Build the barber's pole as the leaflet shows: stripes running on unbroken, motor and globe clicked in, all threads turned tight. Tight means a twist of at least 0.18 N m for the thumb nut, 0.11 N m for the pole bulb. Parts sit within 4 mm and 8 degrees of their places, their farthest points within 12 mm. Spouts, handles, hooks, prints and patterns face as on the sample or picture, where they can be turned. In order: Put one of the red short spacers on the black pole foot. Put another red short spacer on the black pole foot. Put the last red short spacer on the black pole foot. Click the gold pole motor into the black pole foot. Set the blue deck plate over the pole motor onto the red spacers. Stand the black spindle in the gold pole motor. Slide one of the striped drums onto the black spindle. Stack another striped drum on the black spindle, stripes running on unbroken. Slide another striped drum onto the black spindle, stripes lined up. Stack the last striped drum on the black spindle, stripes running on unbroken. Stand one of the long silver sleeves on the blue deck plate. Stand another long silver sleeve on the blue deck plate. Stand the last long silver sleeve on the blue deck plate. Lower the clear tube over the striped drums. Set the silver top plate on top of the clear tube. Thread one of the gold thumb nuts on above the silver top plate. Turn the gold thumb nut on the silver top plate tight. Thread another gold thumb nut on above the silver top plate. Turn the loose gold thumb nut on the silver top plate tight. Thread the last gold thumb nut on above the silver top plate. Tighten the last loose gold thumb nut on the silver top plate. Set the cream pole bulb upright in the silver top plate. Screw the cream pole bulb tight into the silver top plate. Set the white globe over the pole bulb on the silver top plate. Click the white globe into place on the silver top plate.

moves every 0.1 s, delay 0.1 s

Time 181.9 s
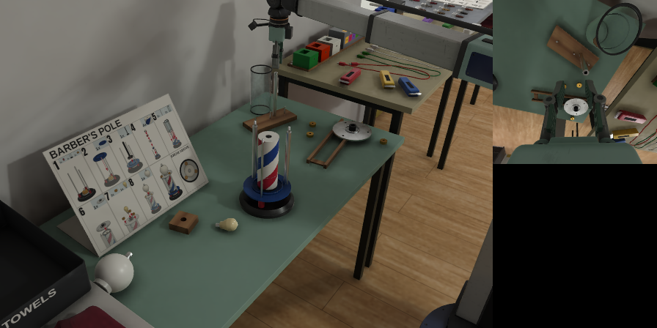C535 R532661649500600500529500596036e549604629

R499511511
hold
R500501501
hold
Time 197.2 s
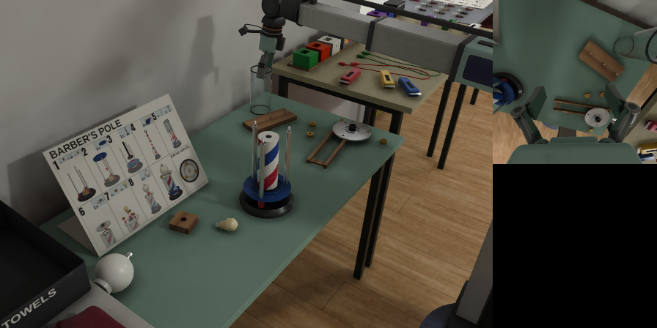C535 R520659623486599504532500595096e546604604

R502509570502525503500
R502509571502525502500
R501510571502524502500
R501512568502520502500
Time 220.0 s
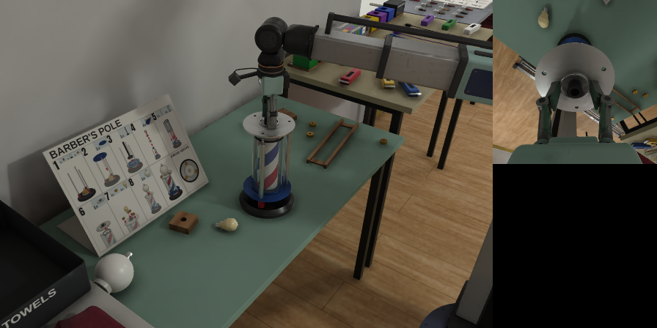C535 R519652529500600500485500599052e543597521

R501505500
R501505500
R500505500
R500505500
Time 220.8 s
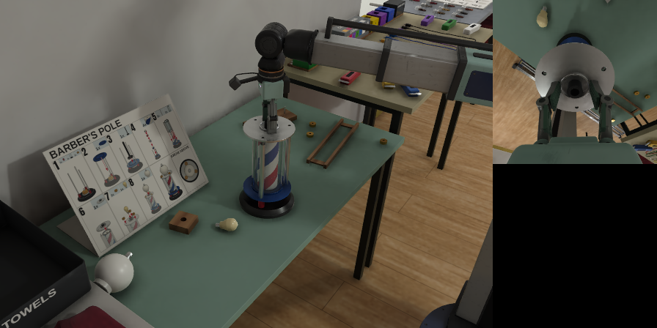C535 R520656529500600500485500599052e543600521

R500504500
R500504500
R500504500
R500503500
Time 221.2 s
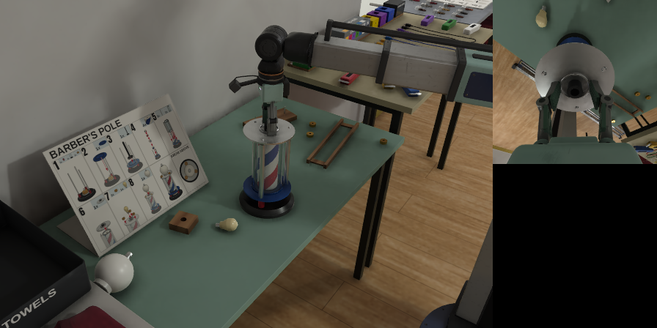C535 R520657529500600500485500599052e543602521

R500502500
hold
hold
hold
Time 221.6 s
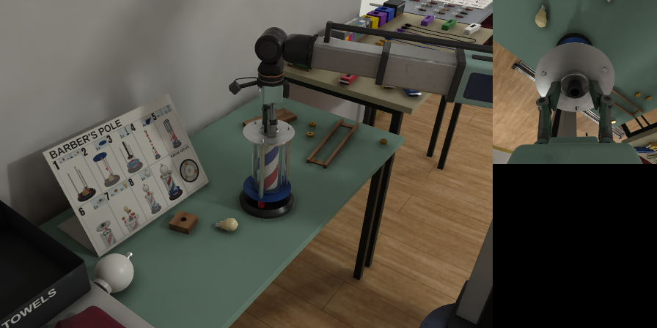C535 R519659529500600500485500599052e543603521

hold
R500500500
hold
hold
R500500500500500500514
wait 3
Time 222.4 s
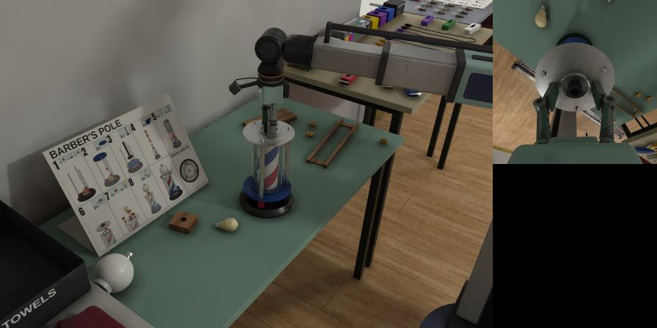C535 R519659529500600500485500599066e543603521

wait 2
R500498500
R500492499
R501481500
R502468502
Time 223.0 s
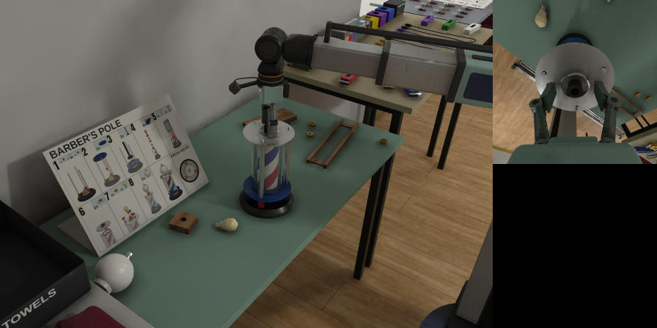C535 R519658529500600500485500599067e543602521

R506464514500497500500
R513469531500492500500
R520485547500485500500
R524504555500480500500
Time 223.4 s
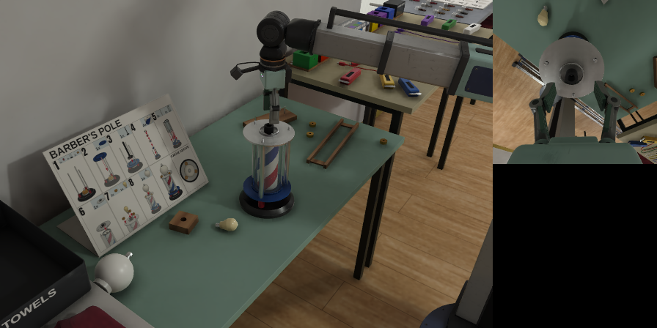C535 R521648532500600500482500598067e544594524

R525518557500476500500
R525527556500474500500
R524530556500474500500
R524531555500474500500
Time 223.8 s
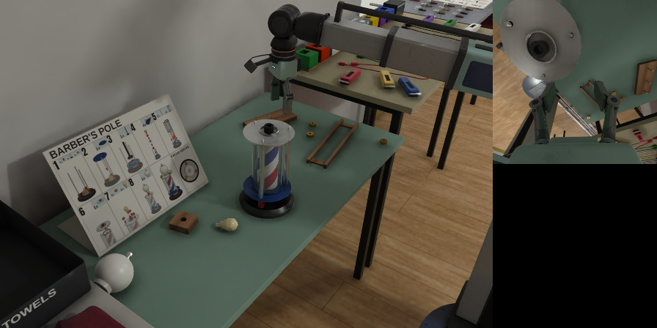C535 R529651550500600500459500591067e552596539

R524531555501474500500
R524531555501474500500
R525531555501474500500
R524531555500474500500
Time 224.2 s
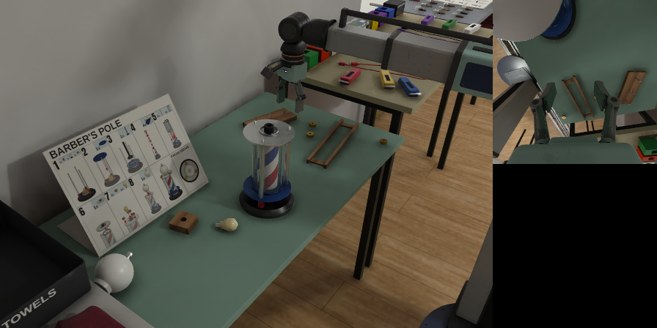C535 R537661567500600500434500575067e559605554

R524531555500474499500
R524530555500474500500
R524531555501474500500
R524530555501474500500
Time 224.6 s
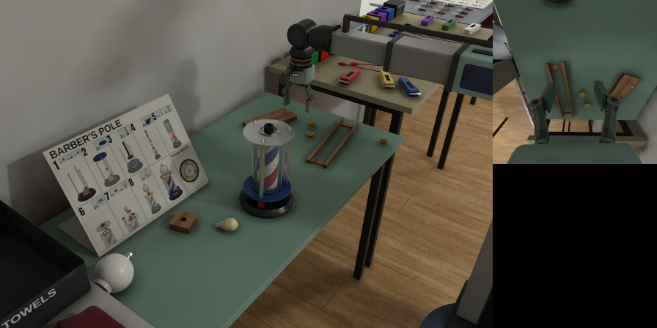C535 R546671585500600500415500553067e565614570

R524531555501474500500
R524532555500474499500
R523535553500474500500
R523539551500474500500
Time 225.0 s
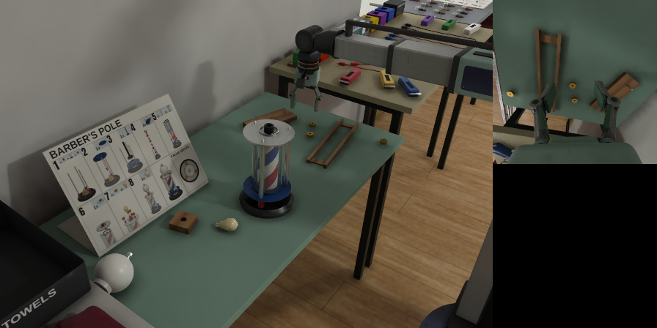C535 R554681603500600500404500526067e572623586

R520543545500477500500
R517547537501482500500
R511544526501488500500
R507536515
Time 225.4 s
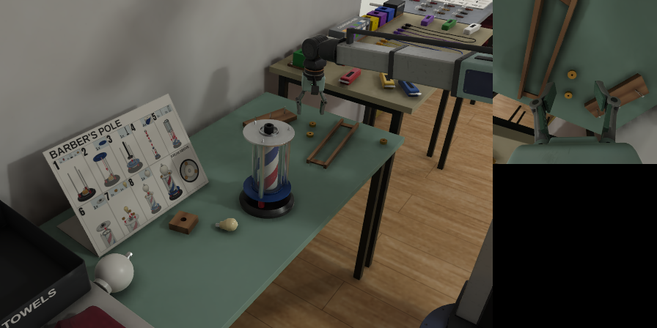C535 R561695618500600500400500500067e577634600

R503523507
hold
hold
hold
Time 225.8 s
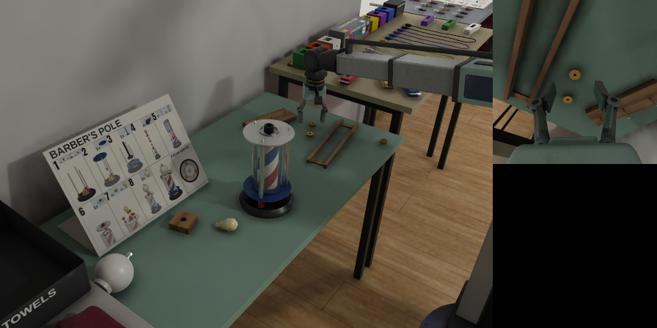C535 R563704622500600500400500495067e579643603

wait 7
R500504500500500500484
R500508500
R500517500
R500523500
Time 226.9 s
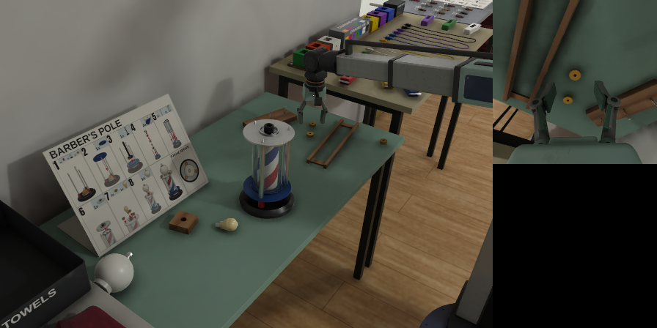C535 R563705622500600500400500495065e579644603

R500524500
R500522500
R500517500
R500513500
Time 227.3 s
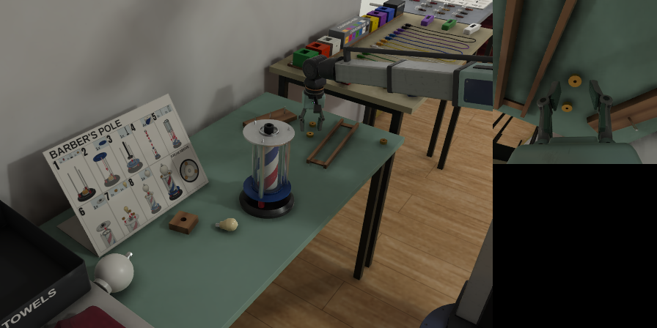C535 R563712622500600500400500495051e579650603

R500508500
hold
hold
hold
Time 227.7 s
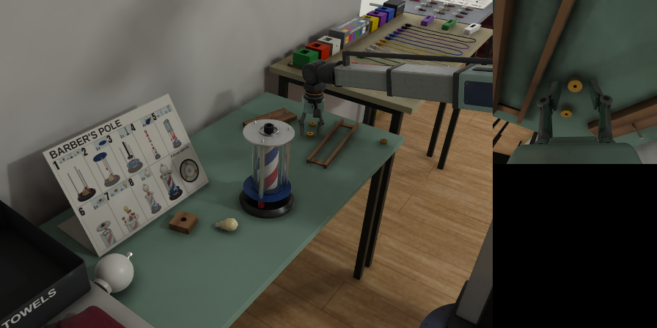C535 R563716622500600500400500495051e579653603

R500500500500500500462
hold
hold
hold
hold
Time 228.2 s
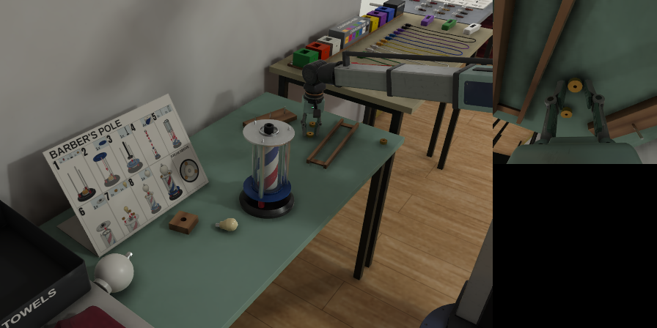C535 R563716622500600500400500495025e579653603

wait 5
R500499500
R499495499
R499488497
R497477489500499500500
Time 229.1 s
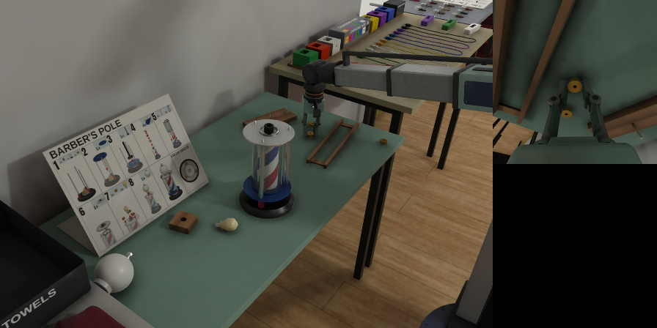C535 R563715622500600500400500495025e579653603

R494467480500497500500
R491459468500493500500
R487455459500489500500
R485454452500485500500
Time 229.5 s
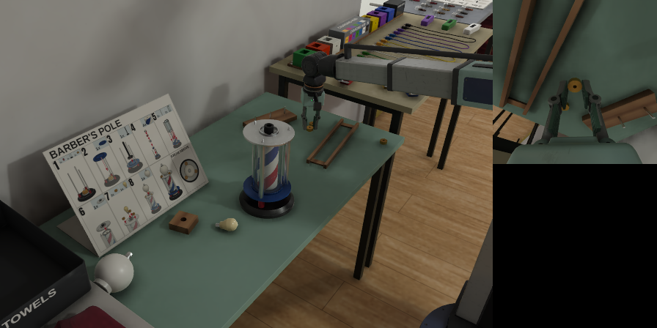C535 R560705615500600501400500490025e578645598

R484455448500483500500
R484457446499482499500
R484457445499482500500
R484458446499483500500
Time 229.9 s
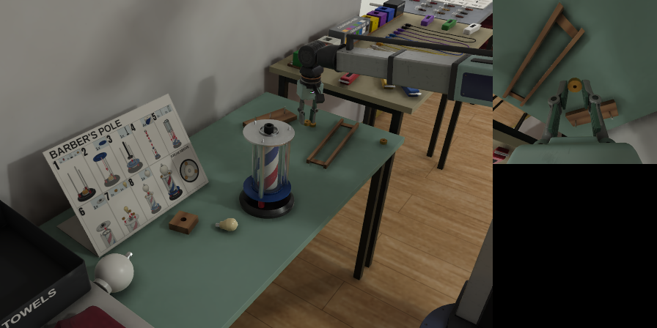C535 R555690599500600501404500472025e574632583

R484458446500483500500
R483458445500483500500
R483458445500482500500
R484458445499482500500
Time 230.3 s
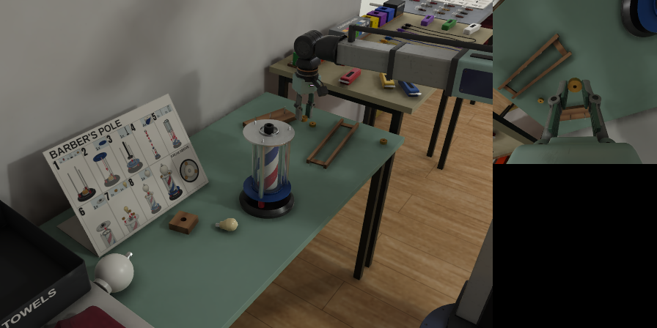C535 R549676581500600501411500454025e570620568

R484458446499482500500
R484458446499482500500
R483458446500483500500
R483458445500483500500
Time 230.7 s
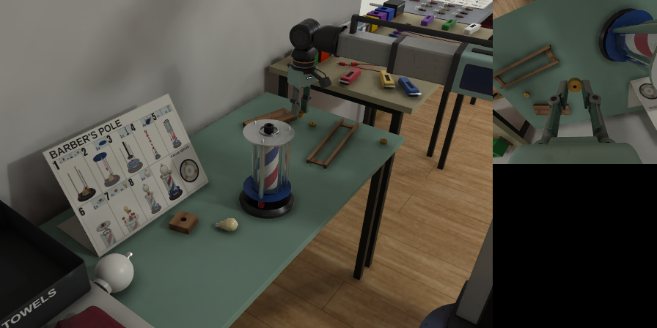C535 R544663564500600500422500437025e565608552

R483459445500483500500
R484461444499482500500
R483465444499483500500
R485481448499487500500
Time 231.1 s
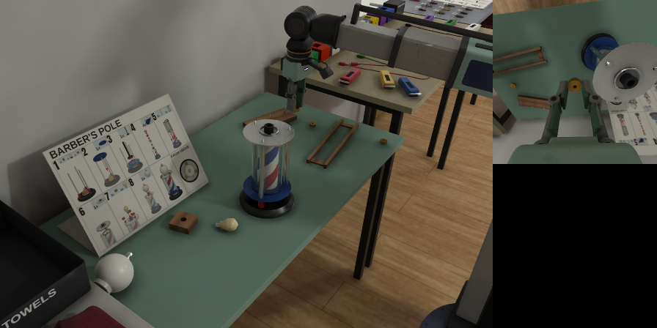C535 R538649546500600501436500423025e561596537

R486497455500492500500
R491511470500496500500
R495515484
R498512494
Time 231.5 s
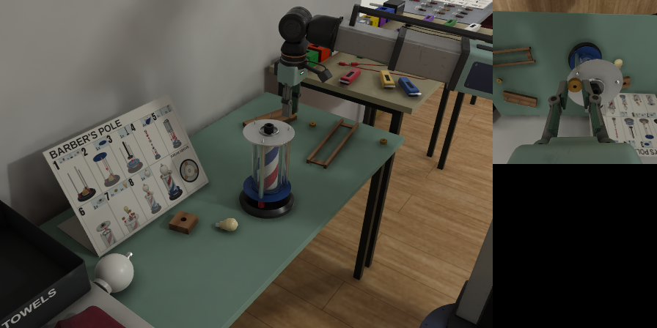C535 R533648532500600501444501417025e557593524

hold
hold
R500500500
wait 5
R500503500
R500505500
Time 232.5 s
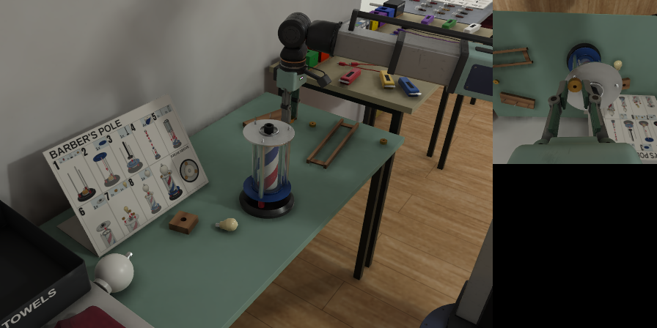C535 R533650531500600500444500417025e556596522

R501507500499500500500
R501507500
R501507500
R500505500
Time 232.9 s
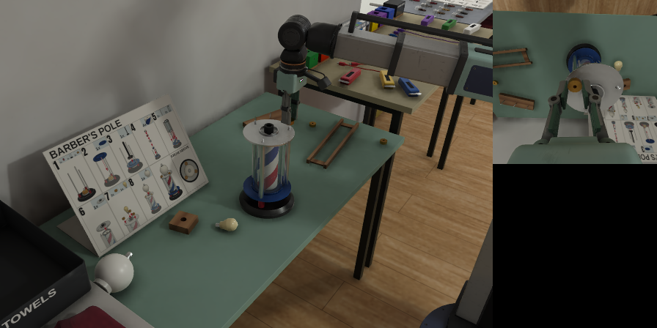C535 R533652531500600500444500417025e557597523

R500504500
R500503500
R500504500
hold
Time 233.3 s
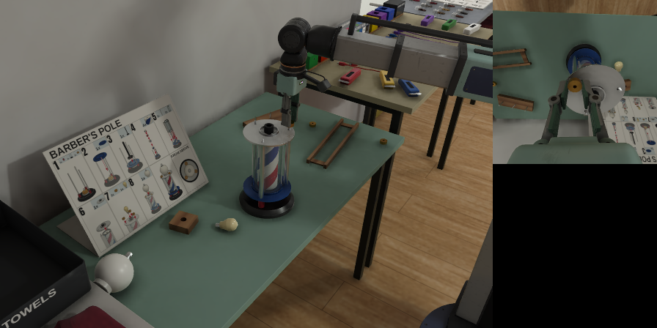C535 R533654531500600499444500417025e557599523

R500502500
R500501500
hold
hold
hold
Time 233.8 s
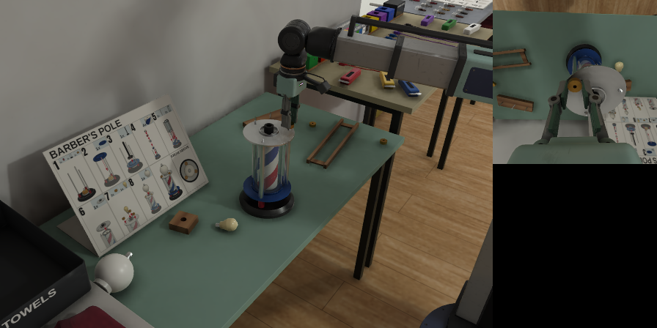C535 R533655531500600500444500417025e557600523

R500501500
R500502500500504500500
R500503500500523500500
R500502500500545500500
R500501500500562500500
R500500500500571500500
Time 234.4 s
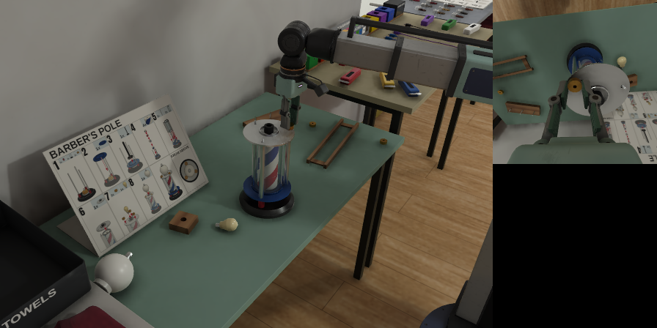C535 R533655531500600499429500430025e557600523

R500500500500573499500
R500500500500575499500
R500500500500575499500
R500500500500575499500
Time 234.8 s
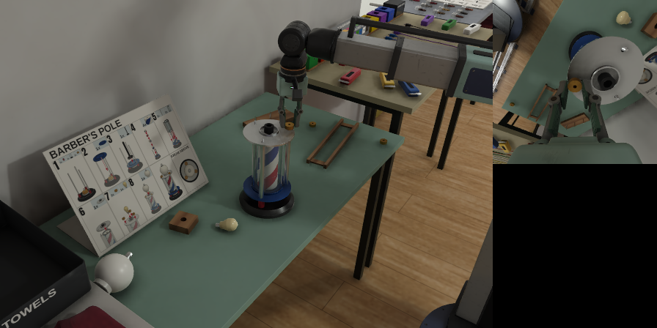C535 R533655531500600500400500502025e557600523

R500500500500575499500
R500500500500575499500
R500500500500575499500
R500500500500575499500
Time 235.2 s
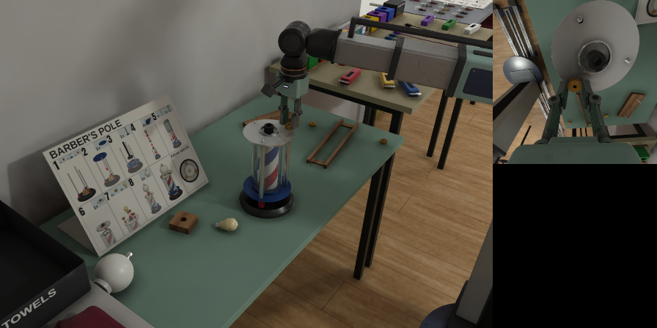C535 R533655531500600500434500575025e557600523

R500500500499575499500
R500500500499575499500
R500500500499575500500
R500500500499575500500
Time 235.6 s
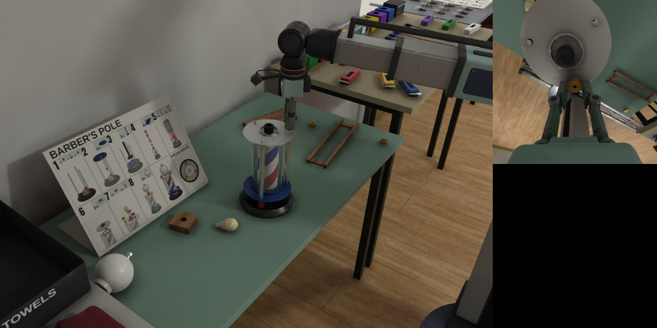C535 R533655531500600500512500599025e557600522

R500500500500575500500
R500500500499575500500
R500500500499575500500
R500500500500575500500
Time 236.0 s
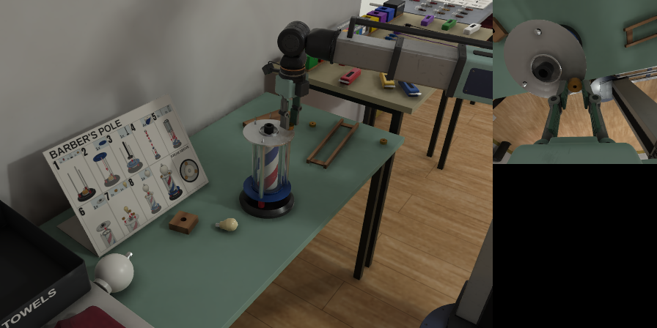C535 R533655531500600500582500558025e556600523

R500500500500575500500
R500500500500575500500
R500500500500575500500
R500500500500575500500
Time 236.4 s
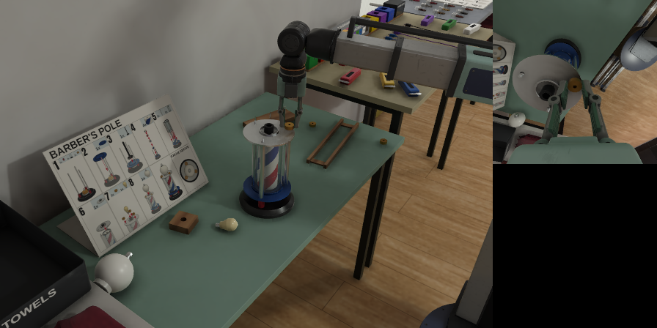C535 R533655531500600499598500478025e556600523

R500500500500575500500
R500500500500575500500
R500500500500575499500
R500500500500571499500
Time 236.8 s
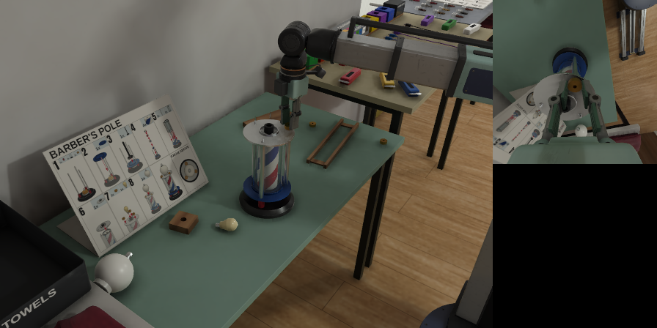C535 R533655531500600499549500413025e557600523

R500500500500552499500
hold
R500500500500511500500
hold
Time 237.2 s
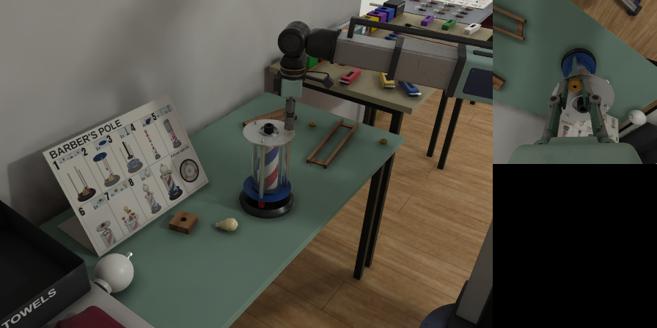C535 R533655531500600500487500401025e557600523

R500500500500501500500
hold
hold
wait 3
R500500500500477500510
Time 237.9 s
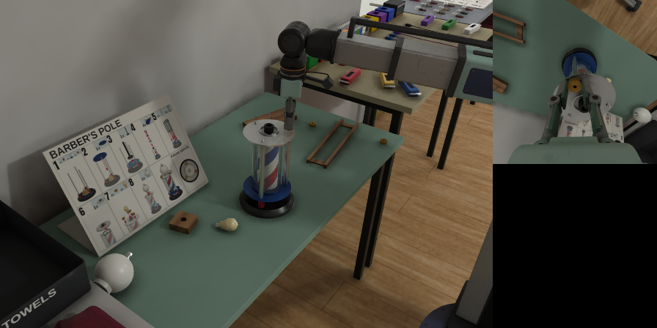C535 R533655531500600500484500401025e557600523

R500500500500454500506
R500500500500434500500
R500500500500427500500
R500500500500426500500
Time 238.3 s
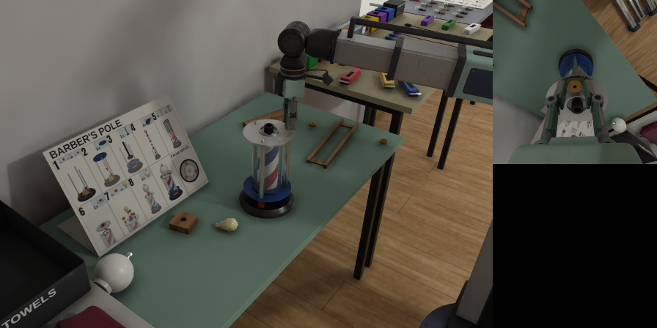C535 R533655531500600500522500402031e557600523

R500500500500425500500
R500500500500425500500
R500501500500425500500
R500501500500425500500
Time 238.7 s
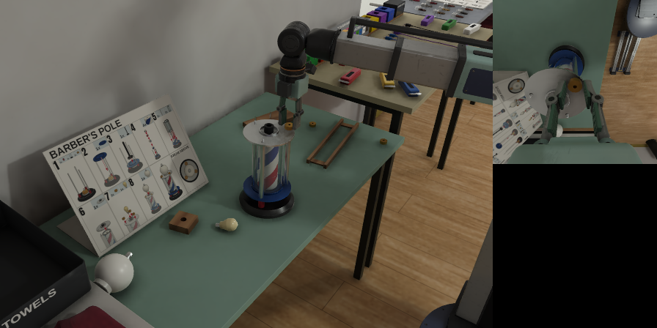C535 R533655531500600500587500451031e556600523

R500500500500425500500
R500500500500425500500
R500500500500425500500
R500500500500425500500
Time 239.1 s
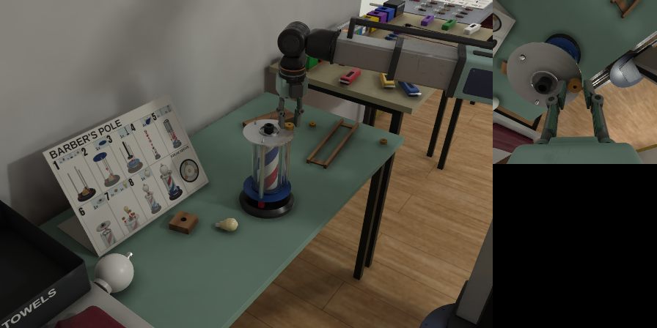C535 R533656531500600500595500532031e556601522

R500500500500425500500
R500500500500425500500
R500500500500425500500
R500500500500425500500
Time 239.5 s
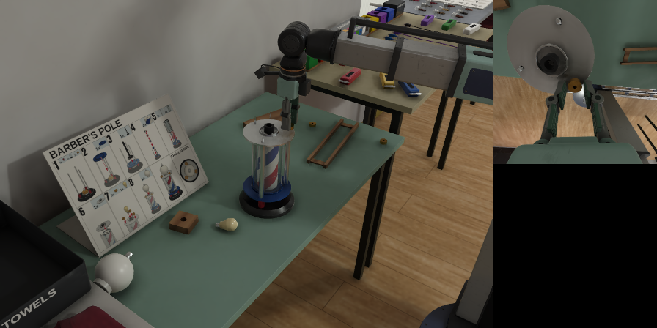C535 R533656531500600500540500592031e557601522

R500500500500425500500
R500500500500425500500
R500500500500425500500
R500500500500425500500
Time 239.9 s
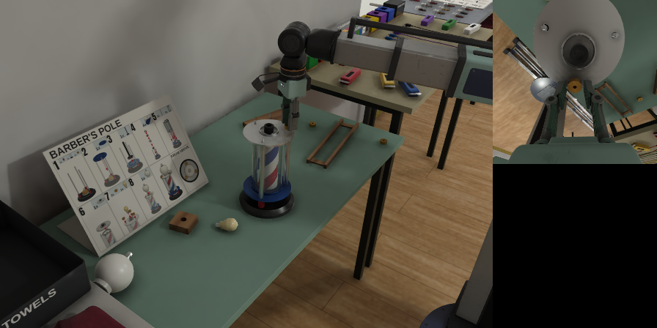C535 R533656531500600500459500591031e557601523

R500500500500425500500
R500500500500425500500
R500500500500425500500
R500500500500425500500
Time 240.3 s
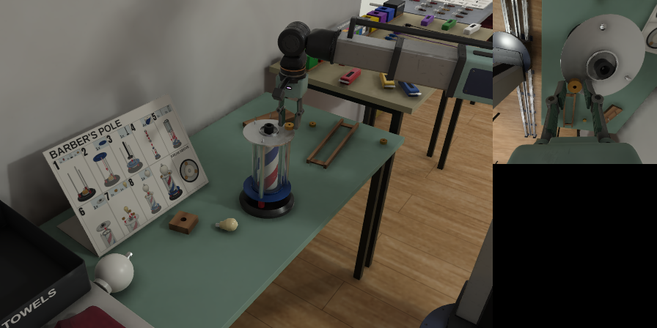C535 R533656531500600500405500530031e557601523

R500500500500425500500
R500501500500425500500
R500501500500429500500
R500500500500448500500
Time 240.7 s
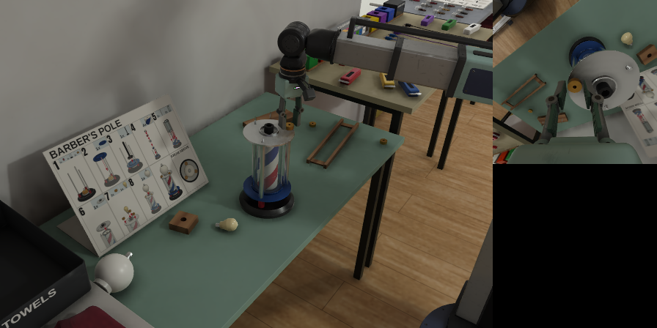C535 R533656531500600500414500449031e556601523

R500500500
hold
hold
hold
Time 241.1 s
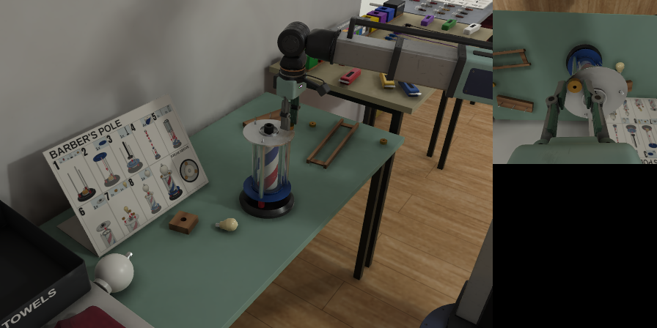C535 R533656531500600500445500417031e556601523

hold
R500500500500523500481
R500500500500546500500
R500500500500566500500
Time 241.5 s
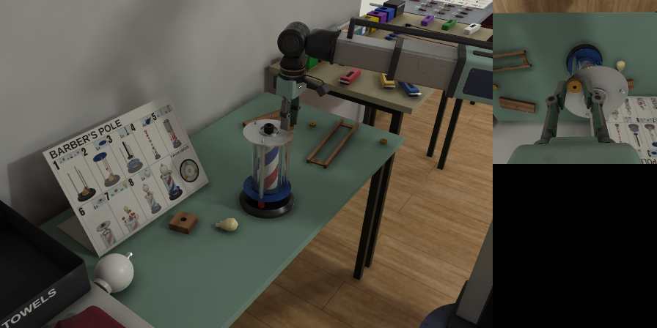C535 R533656531500600500436500423028e556601523

R500500500500572500500
R500500500500574500500
R500500500500575500500
R500500500500575500500
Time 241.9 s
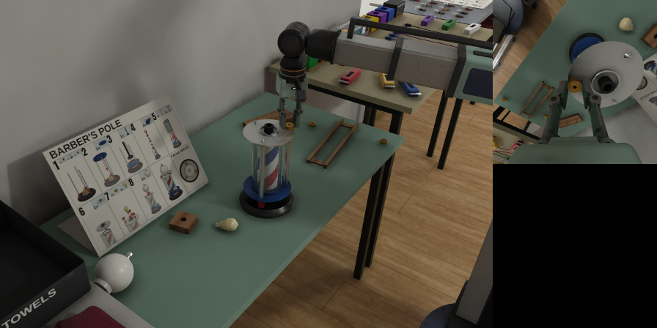C535 R533656531500600500400500491025e557601523

R500500500500575500500
R500500500500575500500
R500500500500575500500
R500500500500575500500
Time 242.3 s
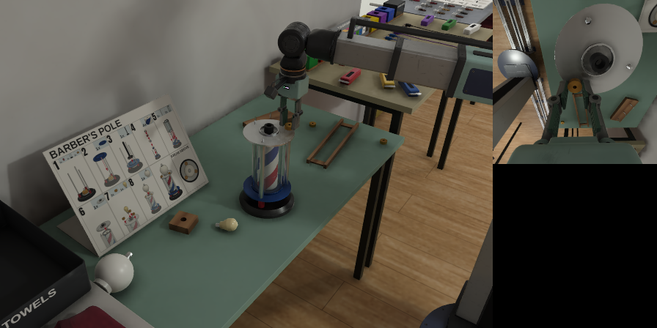C535 R533656531500600500427500568025e557601523

R500500500500575500500
R500500500500575500500
R500500500500575500500
R500500500500575500500
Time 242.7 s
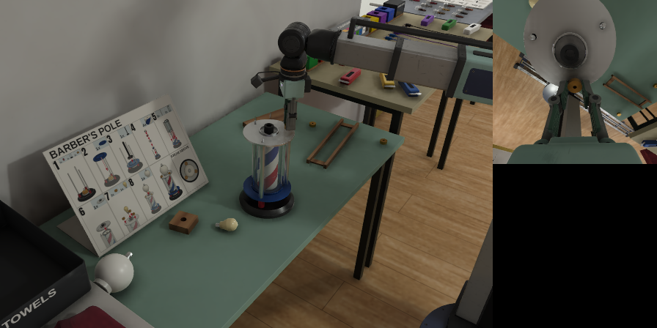C535 R533656531500600500501500600025e557601523

R500500500500575500500
R500500500500575500500
R500500500500575500500
R500500500500575500500
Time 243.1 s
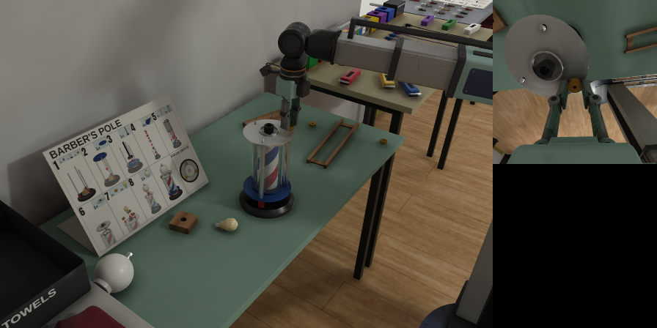C535 R533656531500600500575500566025e557601522

R500500500500575500500
R500500500500575500500
R500500500499575500500
R500500500499575500500
